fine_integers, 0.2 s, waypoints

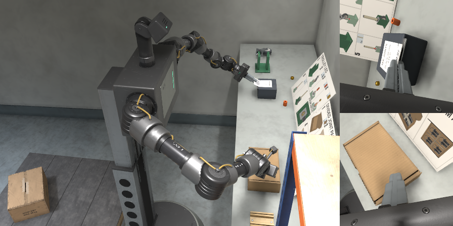R 586 -82 143, 22 60 -77, 94 -35 0, 0. L 476 713 91, 87 -17 -46, -47 -4 -88, 0. Base. Camera 529 -1276 1394, -24 75 -62, 97 24 -7
58618,-8248,14299,-21624,-15052,-7834,0,47643,71263,9076,-15431,16520,-11233,27,0,0,0

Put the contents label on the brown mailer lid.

58632,-8250,14292,-21625,-15051,-7833,26,47674,71245,8996,-15340,16580,-11394,1,0,0,-8
